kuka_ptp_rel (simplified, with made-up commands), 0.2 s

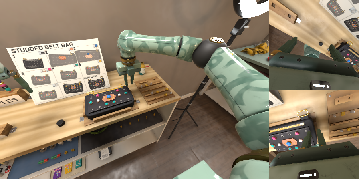R joints 107 29 -93 83 130 -109 89, 574 -153 940, 0 1 -100, -1 -100 -1, 21. L joints 104 47 -73 84 143 -139 112, 563 309 1020, 0 0 -100, 35 -94 0, 110. Torso joints 243. Base. Camera 184 -30 1281, 67 -27 -70, -37 -93 0

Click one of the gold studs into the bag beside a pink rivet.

R: PTP_REL {A1 -0.72, A2 5.32, A3 0.79, A4 -0.86, A5 -0.40, A6 -1.10, A7 -5.55}
